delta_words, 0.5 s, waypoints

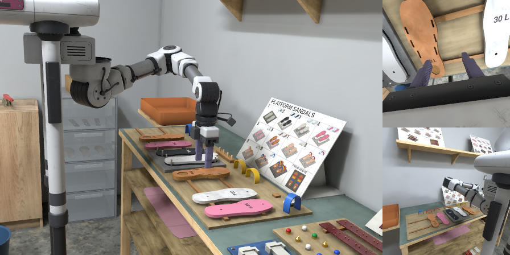R 62 420 1230, 0 100 0, 38 0 -93, 65. Base. Camera 508, 1 25 97, 100 -6 0

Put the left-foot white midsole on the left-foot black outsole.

R right 42 down 12 near 123 tipnear 1 ccw 1 B500500500
